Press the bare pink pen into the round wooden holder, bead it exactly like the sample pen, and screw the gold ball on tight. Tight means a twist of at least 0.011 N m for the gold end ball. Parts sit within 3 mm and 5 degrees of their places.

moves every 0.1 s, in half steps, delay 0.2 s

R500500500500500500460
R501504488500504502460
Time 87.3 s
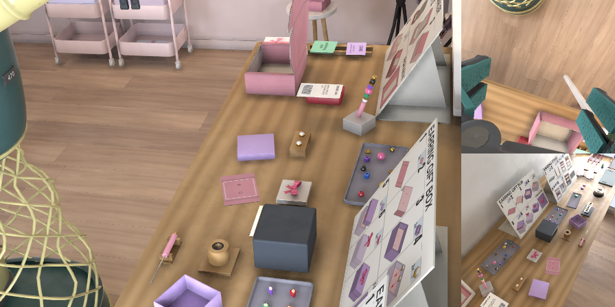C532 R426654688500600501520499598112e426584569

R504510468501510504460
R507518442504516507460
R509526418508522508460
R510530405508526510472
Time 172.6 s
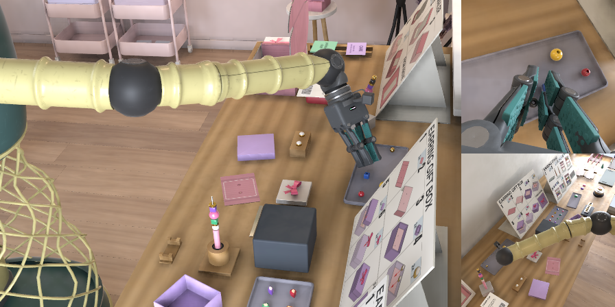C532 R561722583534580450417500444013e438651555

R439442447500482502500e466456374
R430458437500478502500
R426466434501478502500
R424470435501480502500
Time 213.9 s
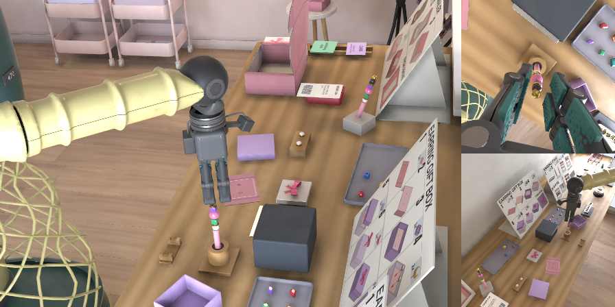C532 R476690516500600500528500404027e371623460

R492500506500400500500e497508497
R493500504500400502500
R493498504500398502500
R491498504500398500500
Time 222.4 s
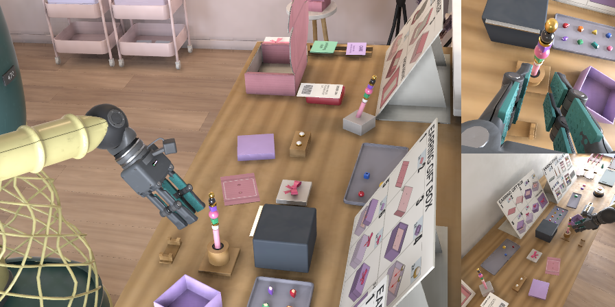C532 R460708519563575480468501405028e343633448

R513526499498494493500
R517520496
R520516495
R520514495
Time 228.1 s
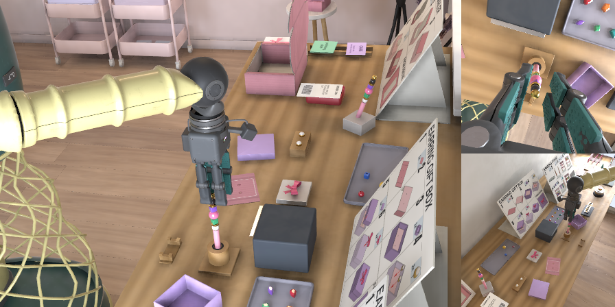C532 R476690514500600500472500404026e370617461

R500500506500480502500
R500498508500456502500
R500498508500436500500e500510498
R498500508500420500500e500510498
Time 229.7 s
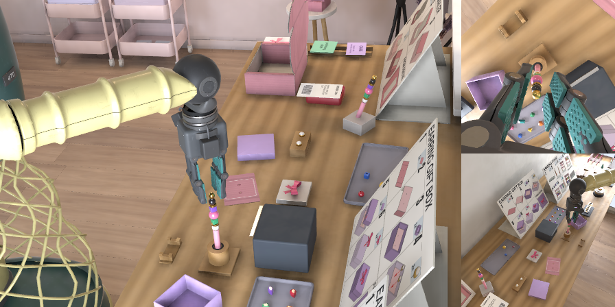C532 R472690518499600500590500543026e369622460

R500498500500472500500
R500498502
hold
hold
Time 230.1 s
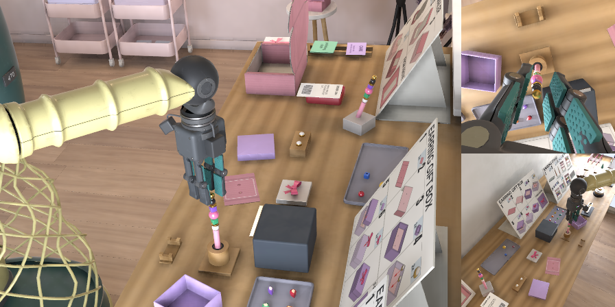C532 R472690517500600500572500569026e368623459

R500500500500500500484
hold
hold
R500498502
R500498502500502500500
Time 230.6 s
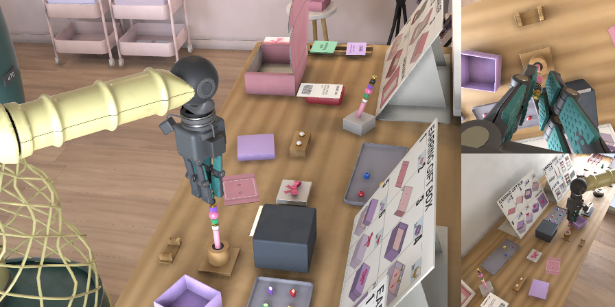C532 R472690517500600500572500569012e368623459

R501500502500508500500
R501502502500516500500
R501502502500526500500
R501500502498532500500
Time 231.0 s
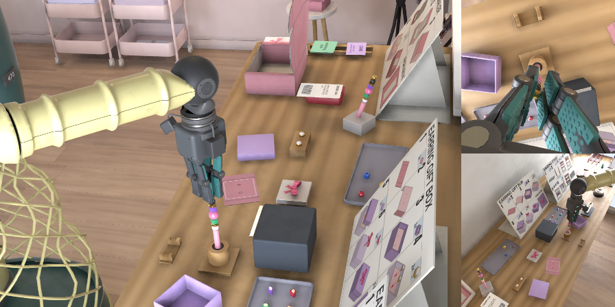C532 R472690517500600500575500566012e368623459

R501500502498536500500
R503500503500538500500
R503500503500540500500
R503500503500540500500
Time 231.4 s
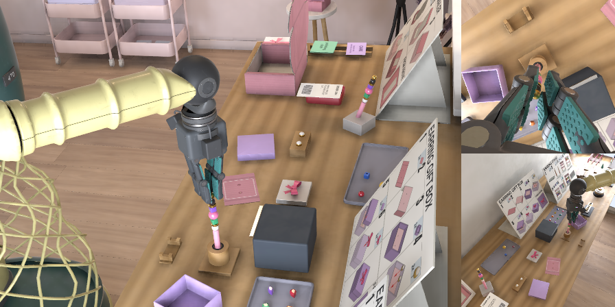C532 R472690517500600499590500544012e368622459

R503500503500540500500e502504500
R503500503500540500500
R501500502500540500500
R504500501500540500500
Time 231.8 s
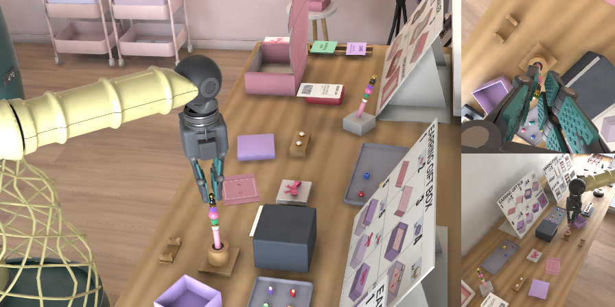C532 R473690518499600500599501515012e369622460

R504500501500540500500
R504500501500540500500
R502500500500540498500
R502498500500540498500
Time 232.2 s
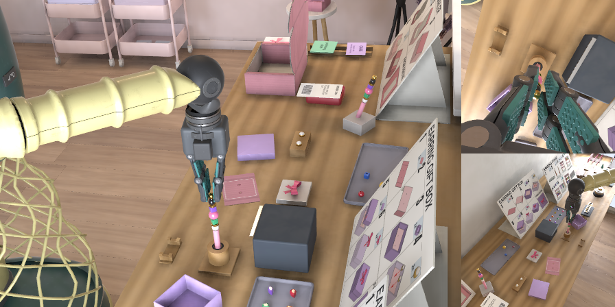C532 R474690518499600500599501483012e370621461

R502498500500540500500
R504500501498540500500e504502501
R504500499498540500500
R502498499500540500500
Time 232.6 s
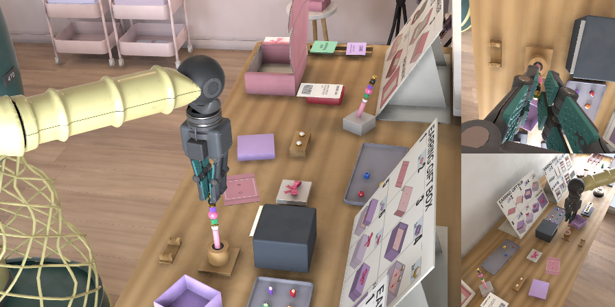C532 R474690518500600500589500454012e370620461

R502498499500540500500
R502498499500540500500
R502498499500540500500
R502498499500540498500
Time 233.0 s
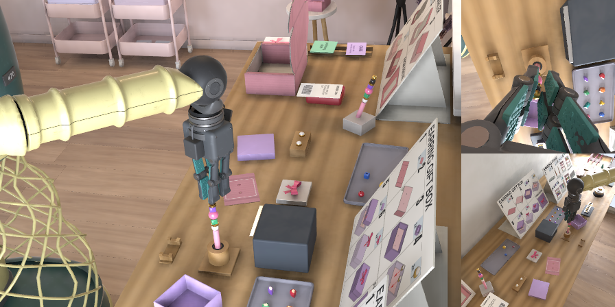C532 R475690517499600500570500429012e371620461

R500500498500540498500
R500500498500540500500
R500500498498540500500e500502500
R502500499498540500500
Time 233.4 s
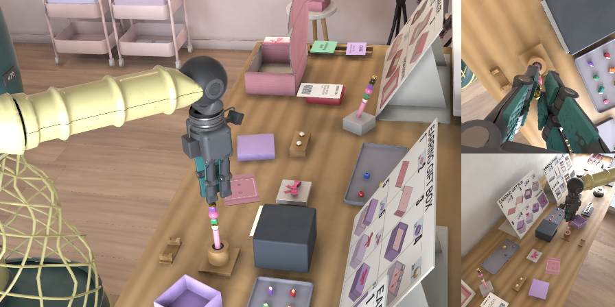C532 R475690516500600500544500410012e371619461

R500500498500540500500
R500500498500540500500
R500498498500540500500
R500498498500540500500
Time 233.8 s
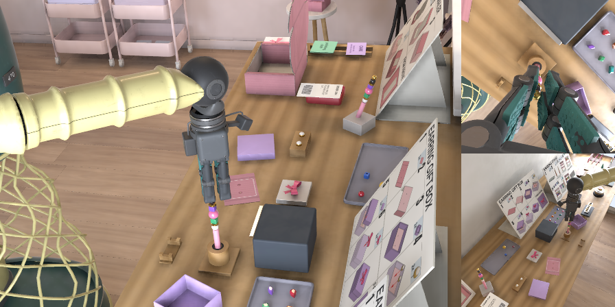C532 R476690516500600500511500401012e371618461

R499500498500540500500
R499500498500540500500
R499498498500540500500
R500498498498540500500e497504497
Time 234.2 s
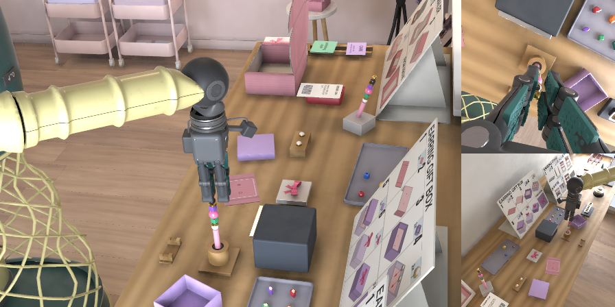C532 R476690515499600500483500401012e370617461

R499500498498540500500
R499500498500540500500
R499498498500540500500
R498498500500540500500
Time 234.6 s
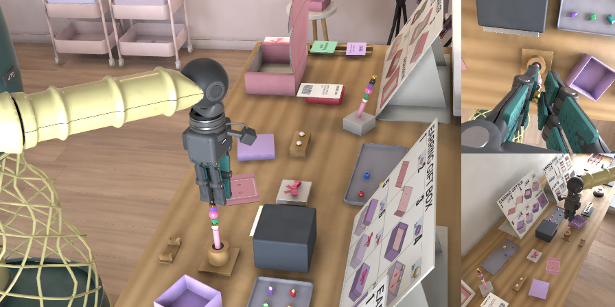C532 R476690514499600500454499411012e370617461

R498498500500540500500
R496498499500540500500
R496498499500540498500
R496498499499540498500
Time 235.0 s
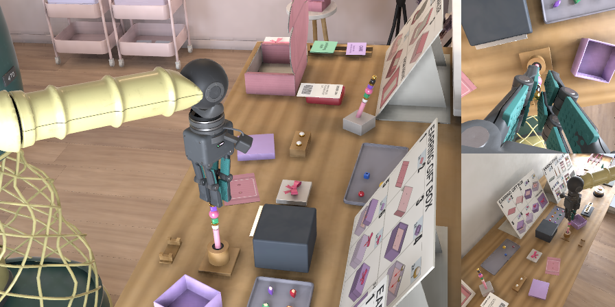C532 R475690514499600500429499430012e370616461

R498498500498538500500
R498498500500534500500
R498500500500526500500
R498500501500518500500
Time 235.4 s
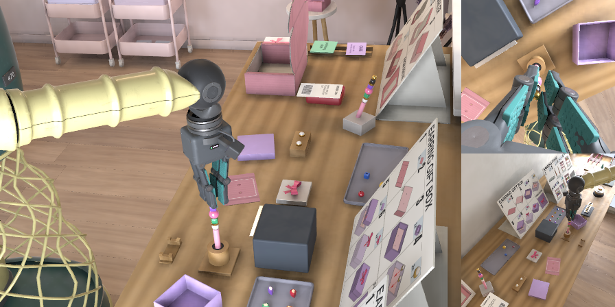C532 R475690513500600500410500457012e369615461

R500500502500510500500
hold
hold
R498498501500500500517
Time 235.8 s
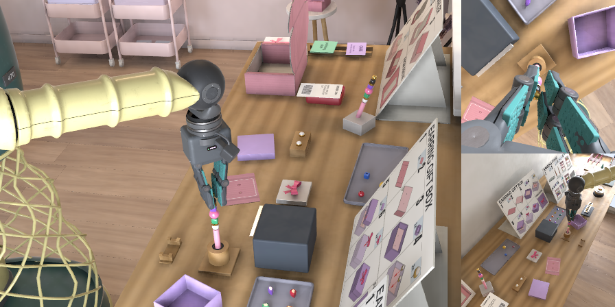C532 R474690513500600500406500466012e368615461

hold
hold
hold
R500496500
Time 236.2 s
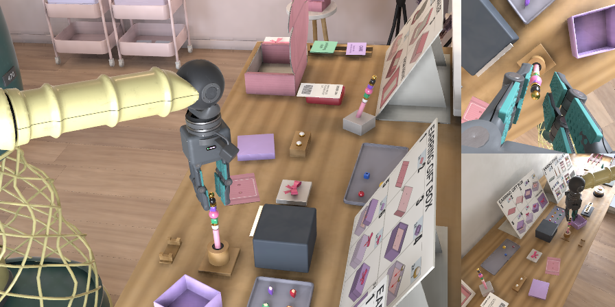C532 R474690513500600500406500466029e368615461

R498480501e498500500
R495462503498498500500e492494498
R486466505493490496500
R480480507486480490500
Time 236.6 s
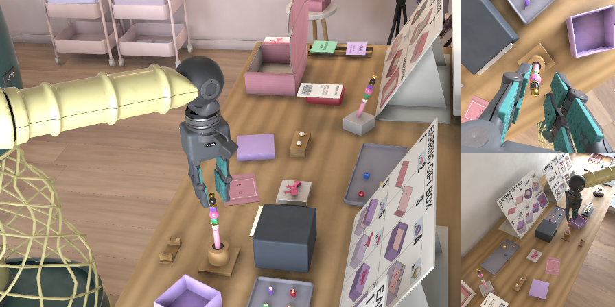C532 R474687513500600500406500465029e368614461

R475494508482474489500
R471498507482472489500
R471500507481472487500
R471502509481474487500
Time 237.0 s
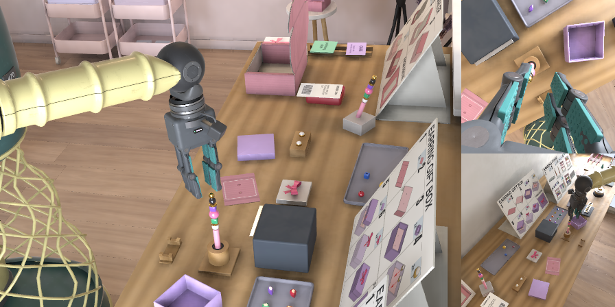C532 R469683514508599490413502451029e364612459

R475502508482474489500
R480506507482472489500
R480516507483472487500
R480524507484474483500
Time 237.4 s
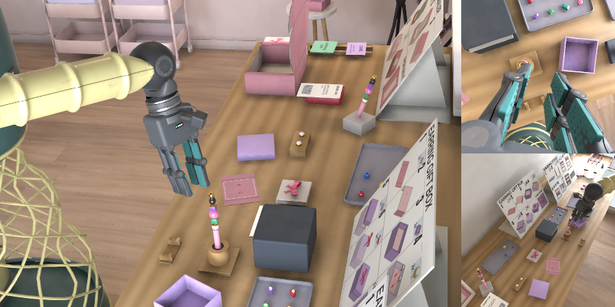C532 R463684516521595479425501434029e358611457

R486536507486474482500
R490548508488472481500
R494554507490472481500e473542483
R499558506491474479500
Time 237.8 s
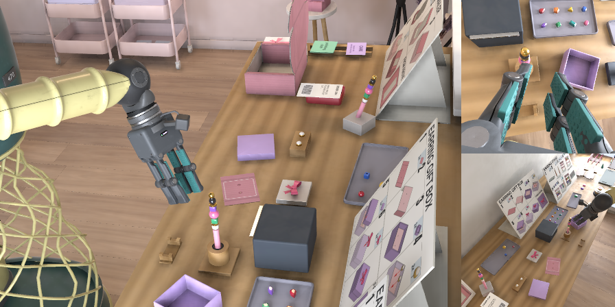C532 R460691517538589473441501419029e352614454

R501560504489474479500
R500558506489474479500
R500552506490474481500
R503544505492478483500
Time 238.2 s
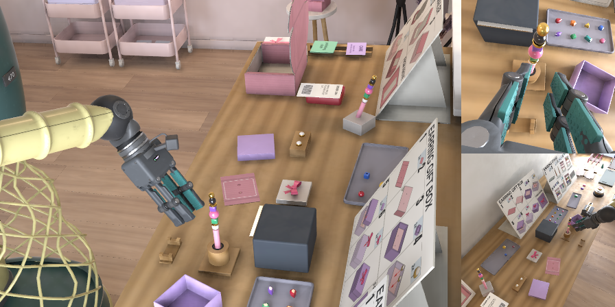C532 R460704518556579476459501409029e348623451

R506534500495484488500
R511524499498490493500
R515520498
R517516496
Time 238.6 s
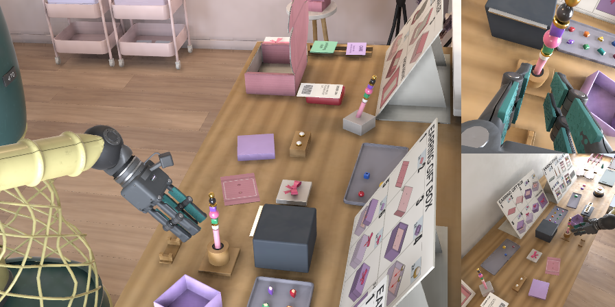C532 R461712519567572481472500404029e344629449

R520514495
R519512497
R517510496
R516508496
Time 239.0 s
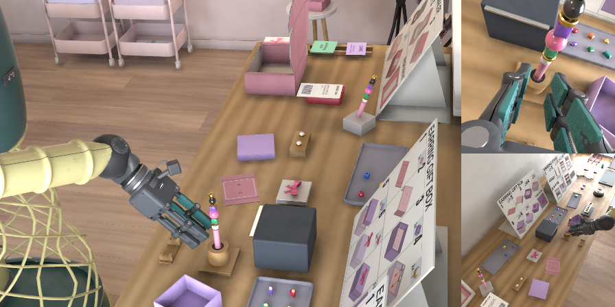C532 R465716518568571481473500404029e347630450

R511506499
R506502500
hold
hold
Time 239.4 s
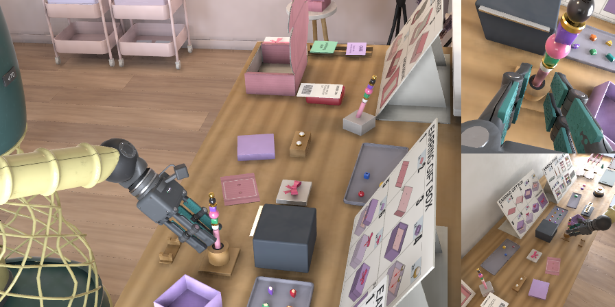C532 R468718517568571481473500404029e350631451

R500500502500500500472
hold
hold
R500498500
hold
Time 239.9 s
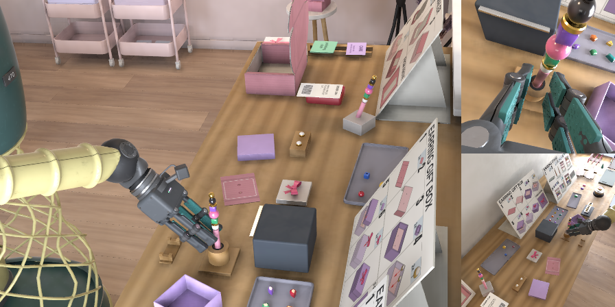C532 R468718517568571481473500404017e350631451

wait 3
R500500500
R500502500
R500506502
R500508500
R500508500
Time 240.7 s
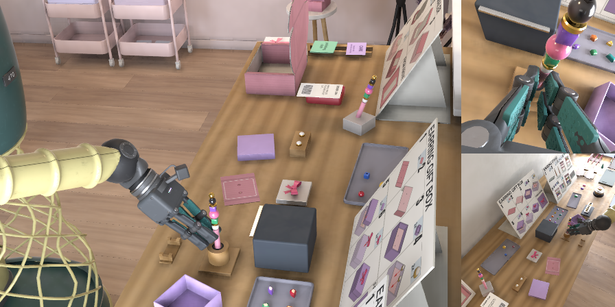C532 R468718517568571481473500404011e350631451

hold
hold
R500500500500500500500
hold
hold
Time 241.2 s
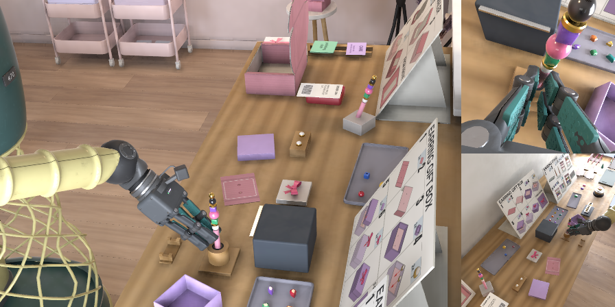C532 R468719517568571481473500404011e350631451

hold
R500500500500500500517
hold
hold
hold
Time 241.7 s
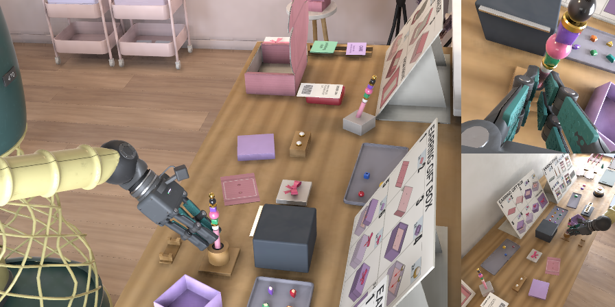C532 R468719517569570481474500404012e350631451

R493496504
R477486509500502502500
R465472510499498504500
R462456511499490506500
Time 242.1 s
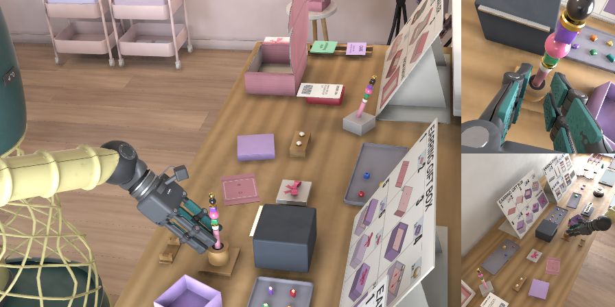C532 R467718517568571481473500404028e348631450

R471446507499482512500
R487446503499474518500
R500448498499470520500
R505448497498468522500
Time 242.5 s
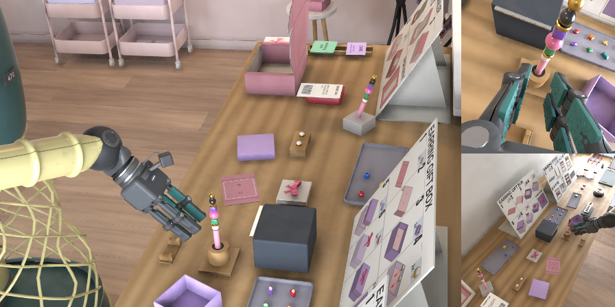C532 R460708519565575487483498401028e339626448

R504446499498468522500
R504446499499468520500e491476502
R504448499499468520500
R505452497500468523500
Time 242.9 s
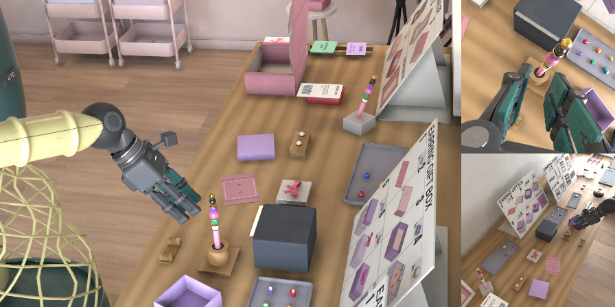C532 R460698518555583499505496400028e336620448

R507458498498468522500
R508466500497468518500
R510474501494466515500
R510482501491466512500
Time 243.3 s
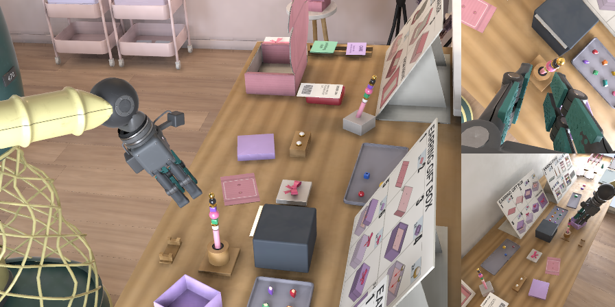C532 R461687518538592512532498405028e339614450

R510488501490466508500
R510492502490464508500
R512492501490464508500
R514496502490466508500
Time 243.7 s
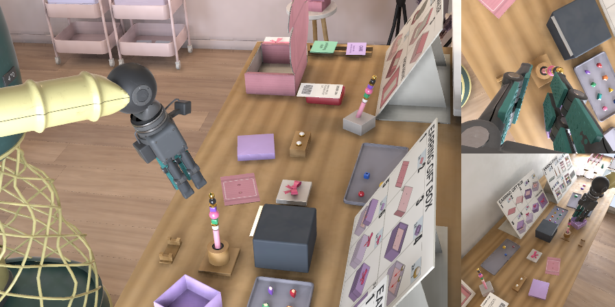C532 R463684518529595514554496416028e343611452

R514498503490466508500
R514498503490464508500
R512496501490464508500
R512498501490466506500
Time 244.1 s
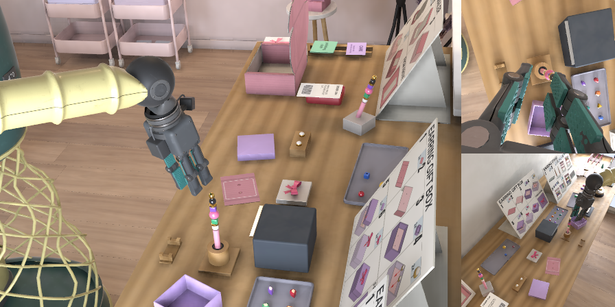C532 R466683518519597514575495434028e350608455

R512498501490466506500
R514498503490464508500
R514498503490464508500
R514498502488464507500e535496517
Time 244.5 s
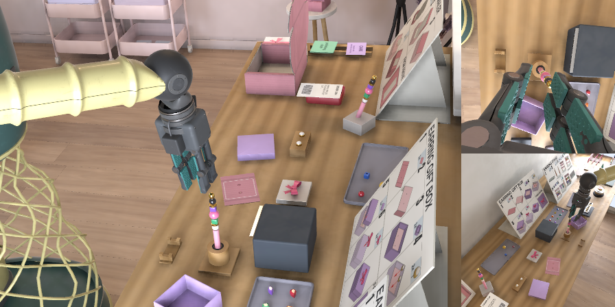C532 R468683518511599510590495457028e357606458

R512498501488466505500
R512500501490468506500
R510502501492472506503
R508506502495480505503
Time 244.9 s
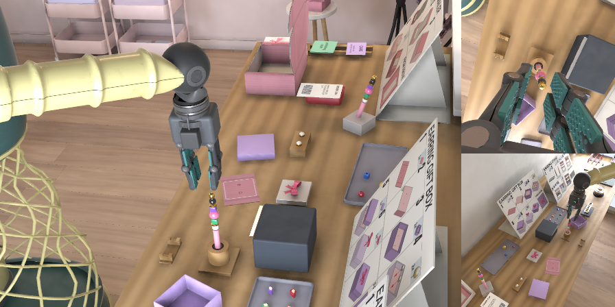C532 R471682518504600504599497484028e364604462

R503512503495488503503
R502520500498496501495
R500524500
R500524502
